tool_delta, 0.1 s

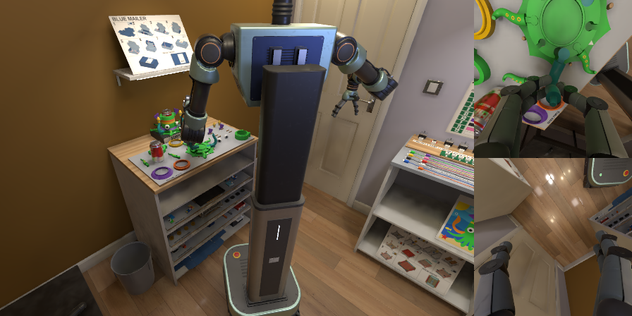R 664 548 1367, 0 100 0, -99 0 -17, 126, tips 0 -75 146, 12 74 147, -12 74 147. L -253 660 1188, -10 99 -8, 94 7 -33, 7, tips 0 12 144, 12 -10 146, -12 -14 146. Base. Camera 1625, 1 54 84, 100 -1 0

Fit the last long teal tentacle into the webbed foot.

R500500500 L498503504498498475493t500484492i500512494m500515494 B500500500
